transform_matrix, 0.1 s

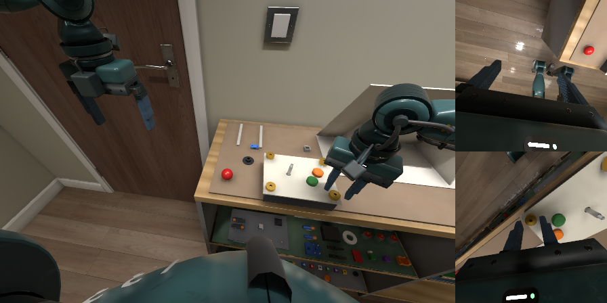R 383 -203 89, -1 0 -100, 42 91 0, 33. L 394 288 217, 0 0 -100, 0 -100 0, 110. Base. Camera 110 13 436, 71 12 -69, 16 -99 0
right matrix: -0.906 0.424 -0.009 0.383 0.424 0.906 0.003 -0.203 0.009 -0.001 -1.000 0.089; gripper: 0.033
left matrix: 1.000 0.000 0.000 0.394 0.000 -1.000 0.000 0.288 0.000 0.000 -1.000 0.217; gripper: 0.110
base: 0.000 0.000 0.000

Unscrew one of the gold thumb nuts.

right matrix: -0.941 0.339 -0.009 0.383 0.339 0.941 0.003 -0.203 0.009 0.000 -1.000 0.086; gripper: 0.036
